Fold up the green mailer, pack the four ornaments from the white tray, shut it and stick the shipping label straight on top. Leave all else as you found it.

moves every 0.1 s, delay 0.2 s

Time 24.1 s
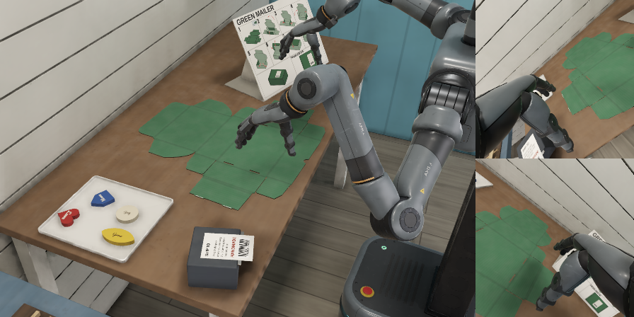C536 R548663599501600501411500546096t517487622i529606624m506607625r482607621e623627658 L519668494500600499589500454096t517513622i529394623m506393625r482393621e588688452

hold
B500500497
B500500490
B500500479
L500500501 B500500468
R501500502 L500500502 B500500459
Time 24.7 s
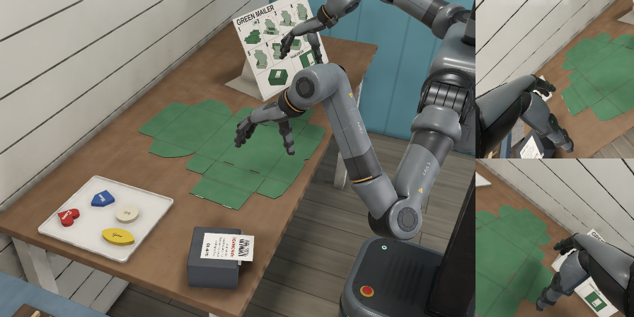C536 R549663600501600501412500548096t517487622i529606624m506607625r482607621e624627658 L518668496500600500588500452096t517513622i529394623m506393625r482393621e587688453

B500500451
L500499501 B500500443
B500500437
R501500501 B500500431
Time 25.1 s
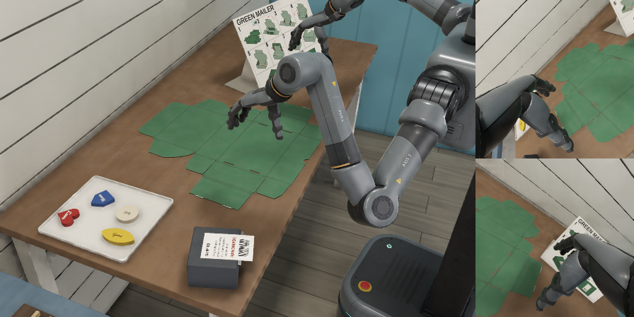C536 R557663615501600501419500559096t517487622i529606624m506607625r482607621e638627662 L513668515500600499581500441096t517513622i529394623m506393625r482393621e577688462

L501500501 B500500426
B500500422
B500500420
B500500419
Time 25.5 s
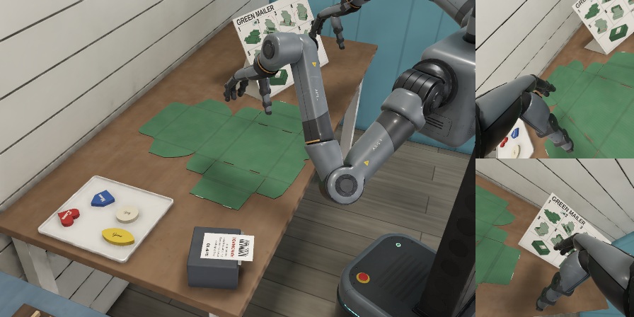C536 R575663636501600500434500575096t517487622i529606624m506607625r482607621e663627665 L510668548500600499566500425096t517513622i529394623m506393625r482393621e562688481

B500500419
B500500422
B500500425
B500500430
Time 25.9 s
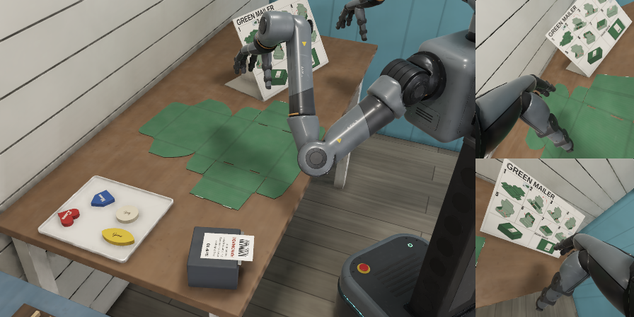C536 R600663654501600500453500589096t517487622i529606624m506607625r482607621e692627661 L516668584500600499546499411096t517513622i529394623m506393625r482393621e550688507

B500500435
B500500443
B500500451
B500500459
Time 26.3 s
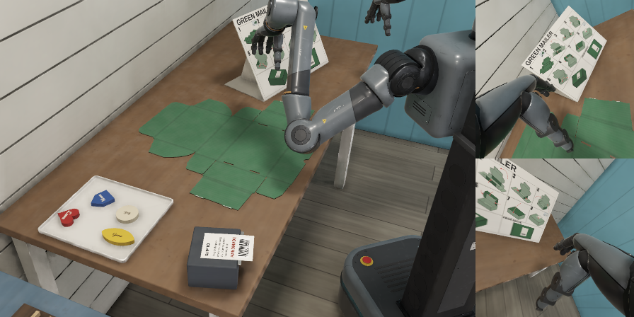C536 R625663664501600500473500596096t517487622i529606624m506607625r482607621e717627651 L528668613500600499527499404096t517513622i529394623m506393625r482393621e545688532

L499500499 B500500468
R499500500 B500500478
L499500499 B500500488
R498500499 L499500498
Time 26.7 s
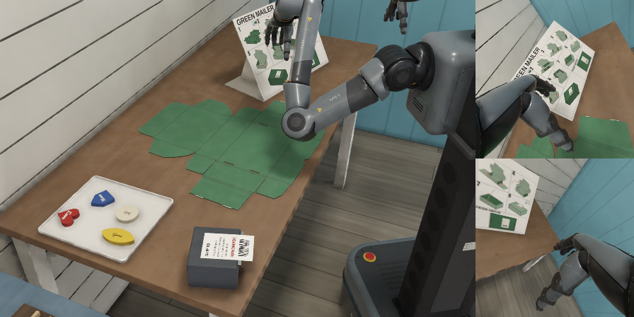C536 R639663667501600500484500599096t517487622i529606624m506607625r482607621e730627643 L537668628499600499516499401096t517513622i529394623m506393625r482393621e544688547

hold
hold
hold
hold
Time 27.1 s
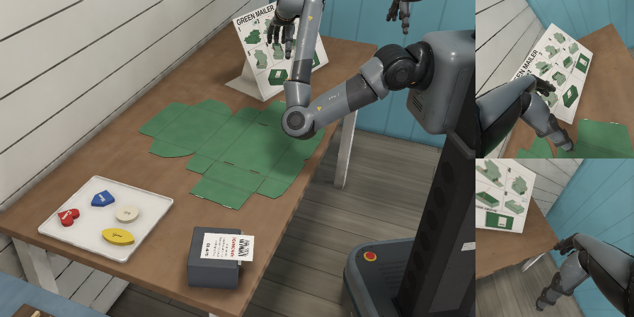C536 R640663668501600500486500599096t517487622i529606624m506607625r482607621e732627642 L538668630500600499514500401096t517513622i529394623m506393625r482393621e544688549

B497500499
B487500496
B472500491
B458501486
B448501482
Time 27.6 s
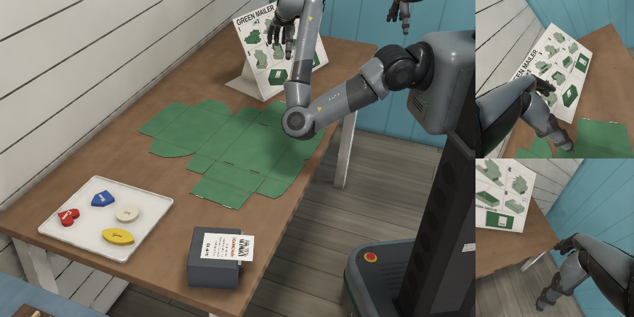C536 R641664666501600499486501599096t517487622i529606623m506607625r482607621e733627639 L538668629500600499514499401096t517513622i529394623m506393625r482393621e545688547

B444501482
B445501483
B449501484
B459501487
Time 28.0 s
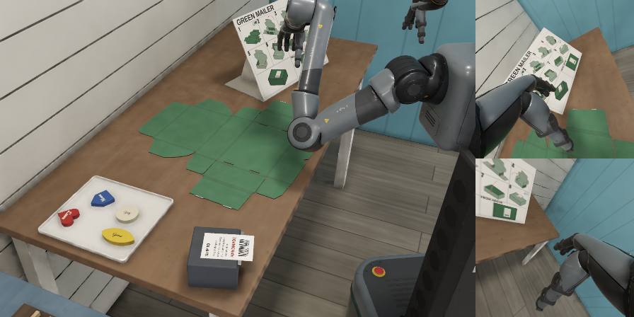C536 R650663645501600500491500600096t517487622i529606623m506607625r482607621e740627615 L545667612499600500509500400096t517513622i529394623m506393625r482393621e548688532

B472500492
B488500498
hold
hold
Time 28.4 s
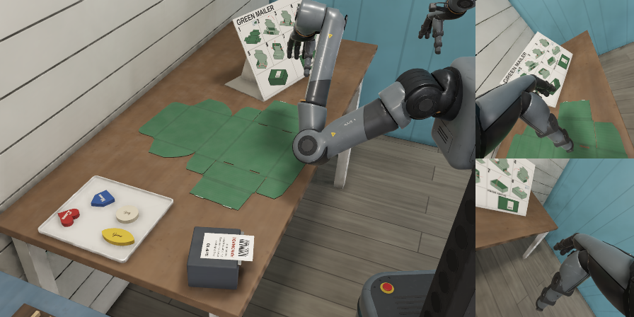C536 R656662627501600500495500600096t517487622i529606623m506607625r482607621e745627594 L551667599499600500505500400096t517513622i529394623m506393625r482393621e550688519

hold
hold
hold
hold
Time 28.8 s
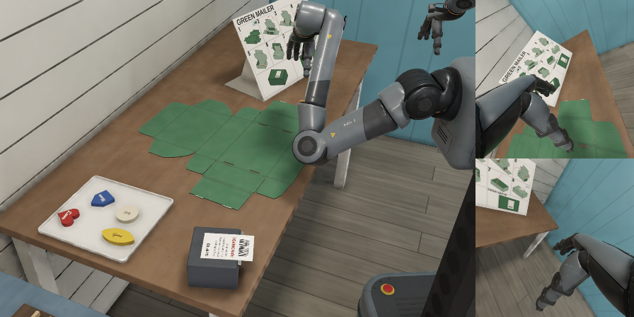C536 R656663628501600499495501600096t517487622i529606623m506607625r482607621e745627593 L550668599500600499505499400096t517513622i529394623m506393625r482393621e550689518

hold
B500500502
B500500507
B500500516
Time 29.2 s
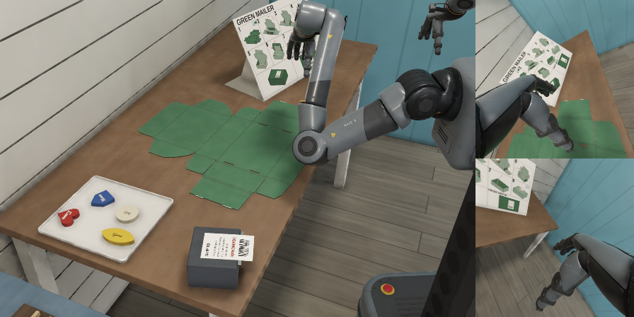C536 R656663628501600500495500600096t517487622i529606623m506607625r482607621e745627593 L550668599500600500505500400096t517513622i529394623m506393625r482393621e550688518

B500500527
R498500500 L499500499 B500500536
B500500544
L499500499 B500500550
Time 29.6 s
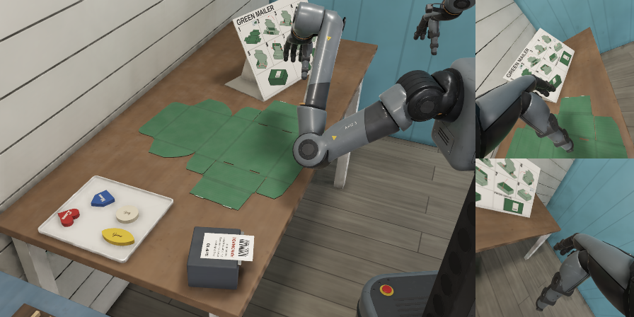C536 R651663627501600500491500600096t517487622i529606623m506607625r482607621e741627597 L547668594499600499509499400096t517513622i529394623m506393625r482393621e549688513

B500500557
B500500563
L500500499 B500500568
R499500499 B500500573
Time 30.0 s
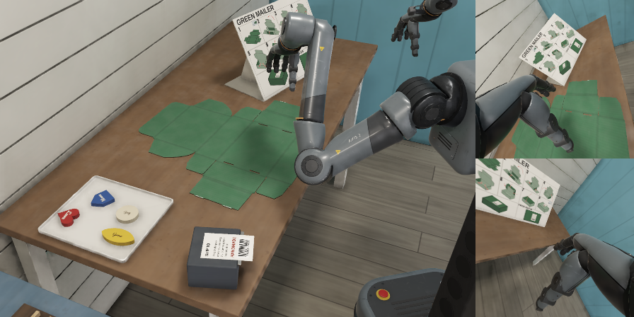C536 R632663623501600500476500597096t517487622i529606623m506607625r482607621e726627607 L534668575500600499524500403096t517513622i529394623m506393625r482393621e549688496

L500500499 B500500577
B500500581
B500500582
B500500582
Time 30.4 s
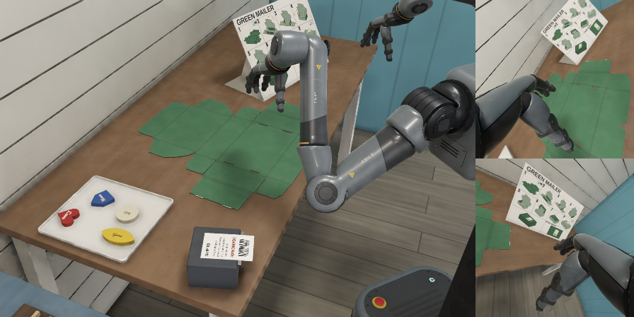C536 R606663613501600500455500590096t517487622i529606623m506607625r482607621e701627617 L521668545500600499545500410096t517513622i529394623m506393625r482393621e553689471

B500500581
B500500580
B500500578
B500500575
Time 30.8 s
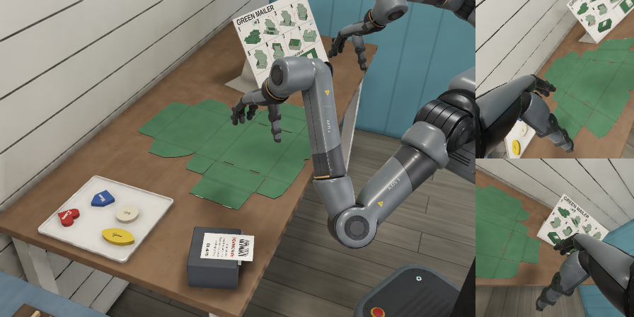C536 R580663595501600500435500576096t517487622i529606623m506607625r482607621e672627623 L515668508500600499565500424096t517513622i529394623m506393625r482393621e564689444

B500500570
B500500564
B500500558
B500500552
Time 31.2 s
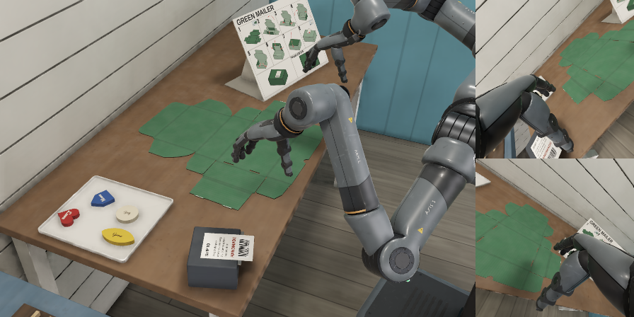C536 R561663573501600501419500559096t517487622i529606623m506607625r482607621e644627621 L517668473500600499581500441096t517513622i529394623m506393625r482393621e579689422

B500500544
L500500501 B500500536
R501500501 B500500528
R501500502 L500499501 B500500519
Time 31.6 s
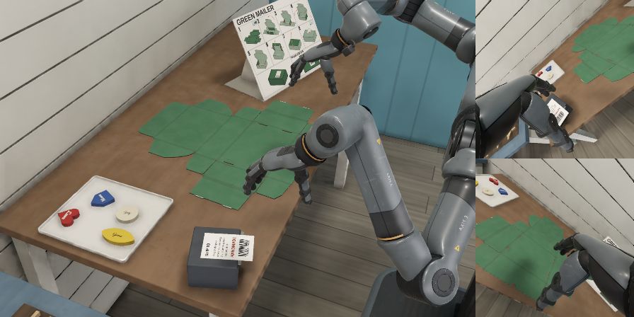C536 R551663555501600501411500545096t517487622i529606623m506607625r482607621e625627616 L524668450500600500589500455096t517513622i529394623m506393625r482393621e593689410

L500499501 B500500509
L500500502
hold
hold
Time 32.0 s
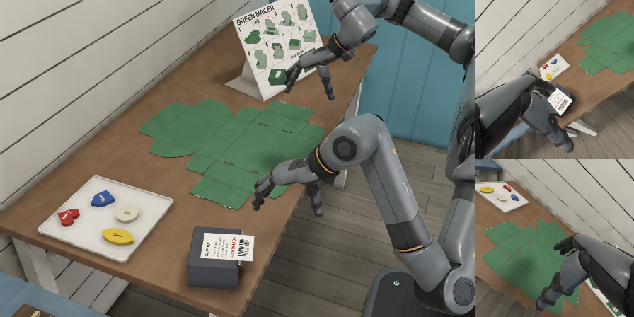C536 R548663548501600501408500540096t517487622i529606623m506607625r482607621e618627613 L527668441500600500592500460096t517513622i529394623m506393625r482393621e599689405

hold
hold
hold
R501501498498500499500
R503503495495500498500
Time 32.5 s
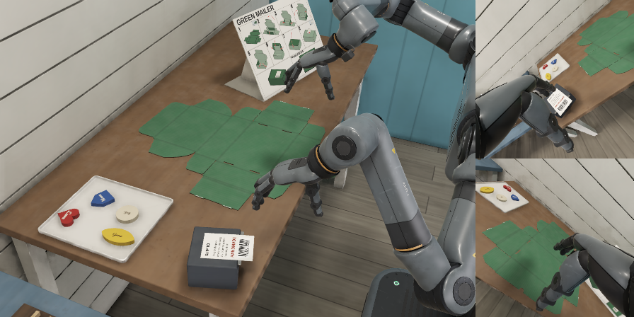C536 R548663549501600501408500540096t517487622i529606623m506607625r482607621e618627613 L527668442500600499592500460096t517513622i529394623m506393625r482393621e599689405

R506505490492500498500e502504503
R509507487489500497500e504503504
R511507483485501495500e503507504
R513507479481502493500e503512505
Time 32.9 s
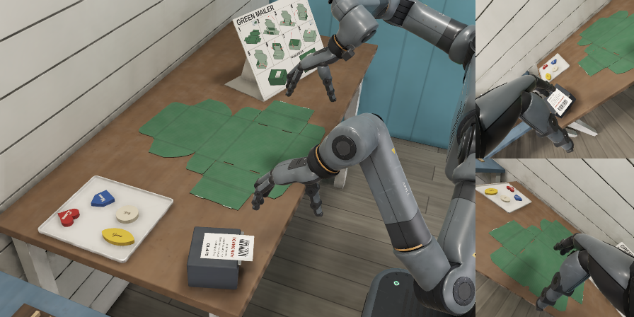C536 R550664546503600494408505540096t517487622i529606623m506607625r482607621e619629614 L527668442500600499592500460096t517513622i529394623m506393625r482393621e599688405

R515506475478503491500e505512507
R518503473475504490500e506511506
R520498471472506488500e508513508
R520492470468508486500e508516507
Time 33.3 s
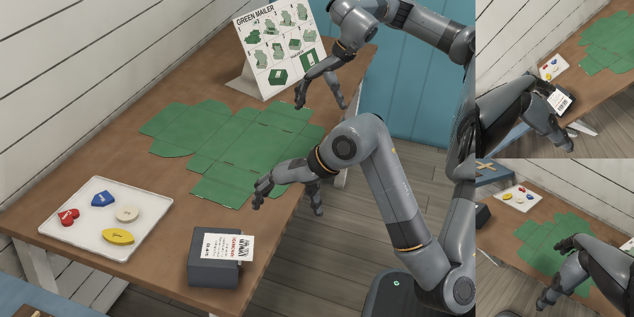C536 R556667536512594467411525538096t517487622i529606623m506607625r482607621e620633616 L527668442500600499592500460096t517513622i529394623m506393625r482393621e599688405

R520486471466510483500e510519509
R518479473464511480500e511519509
R515471476461514477500e512518509
R509464482460516473500e513520508
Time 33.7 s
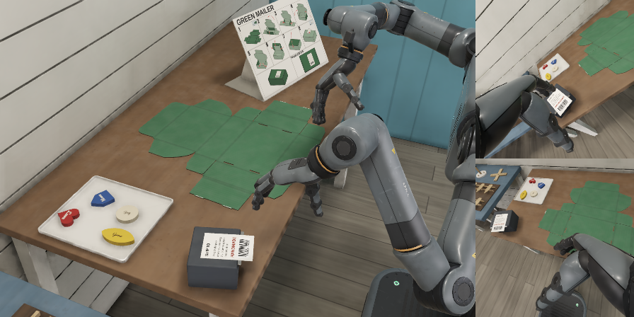C536 R565663521522565428424558529096t517487622i529606623m506607625r482607621e624639619 L527668442500600499592500460096t517513622i529394623m506393625r482393621e599689405

R502460491459518470500e515521508
R494456500459520466500e516521508
R485453510457521463500e518521508
R475452520455522460500e518519507
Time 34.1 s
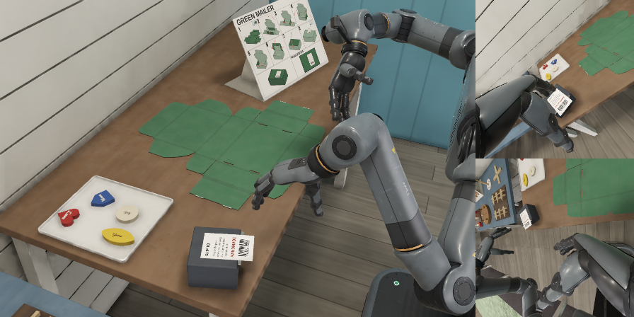C536 R569646512514506401458591499096t517487622i529606623m506607625r482607621e629647623 L527668442500600499592500460096t517513622i529394623m506393625r482393621e599688405

R466454532453524456500e517518505
R460463543453523453500e518519505
R456478553452522450500e518518504
R455496560452521448500e519517504
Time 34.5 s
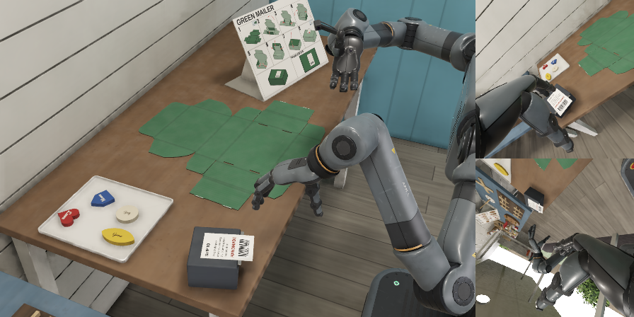C536 R557624521466449421504583444096t517487622i529606623m506607625r482607621e637654626 L527668442500600499592500460096t517513622i529394623m506393625r482393621e599689405

R458515563452520447500e519517503
R463530563453520448500
R469535561457522452500
R476532558463524458500
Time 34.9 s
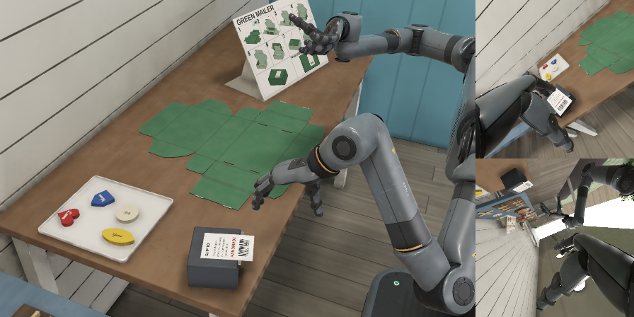C536 R536621547410464478519513403096t517487622i529606623m506607625r482607621e645661628 L527668442500600499592500460096t517513622i529394623m506393625r482393621e599689405

R484529554467525464500
R492529551469526468500
R500530547470526470500
R507531542472526472500
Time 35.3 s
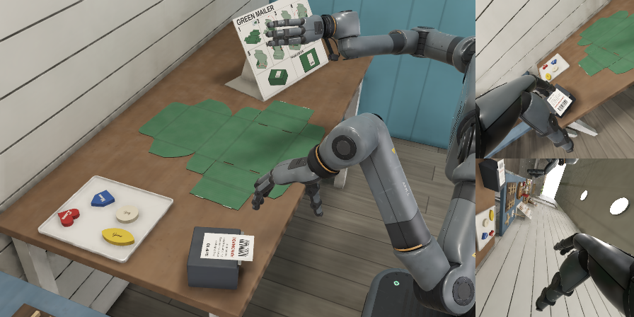C536 R524638574405526515474457413096t517487622i529606623m506607625r482607621e649662629 L527668442500600499592500460096t517513622i529394623m506393625r482393621e599689405

R512530536474525475500
R516529532475525476500
R520527528477524478500
R522524523480523480500
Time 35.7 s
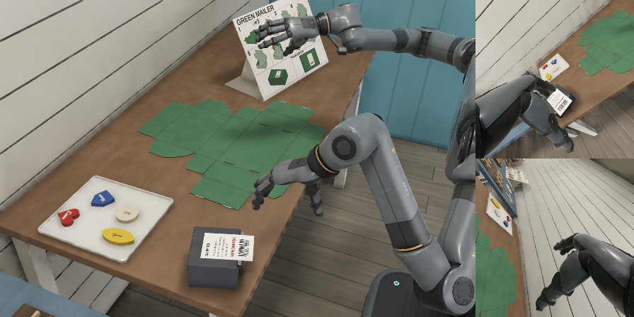C536 R528653593434570526428449454096t517487622i529606623m506607625r482607621e651663629 L527668442500600499592500460096t517513622i529394623m506393625r482393621e599689405

R523521520483522482500
R523518517485521483500e501500500
R523516513487519485500e499501499
R521514511490517487500
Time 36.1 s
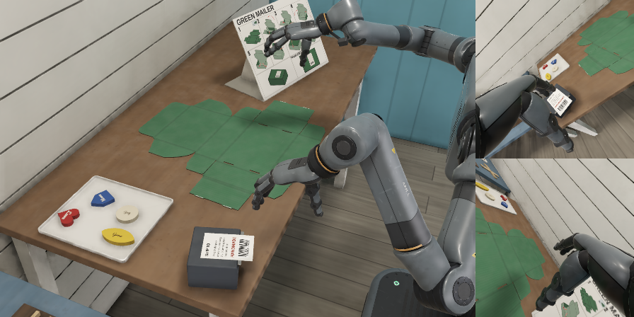C536 R538665603467593517406467497096t517487622i529606623m506607625r482607621e654662630 L527668442500600499592500460096t517513622i529394623m506393625r482393621e599689405

R519511509492514488500
R517508507493512490500
R514506505495510492500
R511504503496508494500
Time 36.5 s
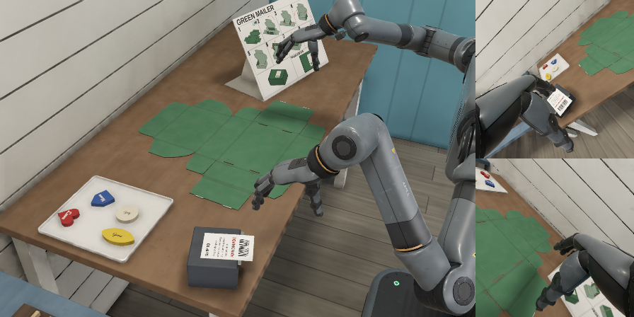C536 R548671608490599506404488526096t517487622i529606623m506607625r482607621e654662630 L527668442500600499592500460096t517513622i529394623m506393625r482393621e599689405

R508502502498505496500
R505502501499503498500
R502501501
hold
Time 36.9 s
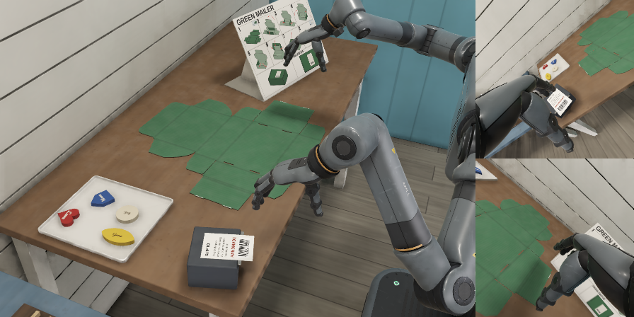C536 R553673609499600500408499538096t517487622i529606623m506607625r482607621e655661630 L527668442500600499592500460096t517513622i529394623m506393625r482393621e599689405

hold
hold
R498503501500500499500 L494505511e502490491
R495508503 L487511523500500499500e503479483
R493513504499501499500 L481517532499500498500e496475486
